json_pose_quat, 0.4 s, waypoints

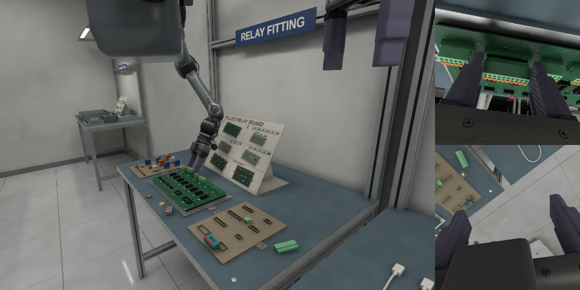R 329 -360 462, 0 0 -100, 0 -100 0, 94. L 90 341 49, -44 -23 -87, 47 -88 0, 52. Base. Camera 94 -671 443, 11 95 -28, 99 -13 -4
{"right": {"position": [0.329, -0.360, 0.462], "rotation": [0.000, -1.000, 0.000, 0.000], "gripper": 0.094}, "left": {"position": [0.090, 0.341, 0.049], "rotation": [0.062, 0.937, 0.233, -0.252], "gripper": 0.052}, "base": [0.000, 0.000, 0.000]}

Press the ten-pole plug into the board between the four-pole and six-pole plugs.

{"left": {"position": [0.089, 0.341, 0.034], "rotation": [0.062, 0.936, 0.233, -0.256], "gripper": 0.042}}
